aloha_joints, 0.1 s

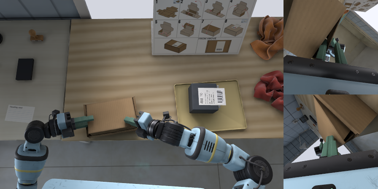R joints 97 36 -72 111 68 -43 114, 537 13 114, 33 77 -55, -50 -35 -79, 0. L joints 54 31 -10 101 102 -70 55, 538 162 109, 22 -95 -21, 41 -11 91, 22. Torso joints 344. Base. Camera 390 -44 1023, 27 0 -96, -1 -100 0
[0.937, 0.548, -0.173, 1.766, 1.777, -1.230, 0.968, 0.20, 1.698, 0.628, -1.261, 1.935, 1.193, -0.747, 1.993, 0.00, 0.344, 0.000, 0.000, 0.000]

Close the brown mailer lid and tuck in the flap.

[0.936, 0.546, -0.170, 1.763, 1.785, -1.229, 0.973, 0.34, 1.732, 0.598, -1.253, 1.917, 1.219, -0.797, 2.004, 0.00, 0.344, 0.000, 0.000, 0.000]
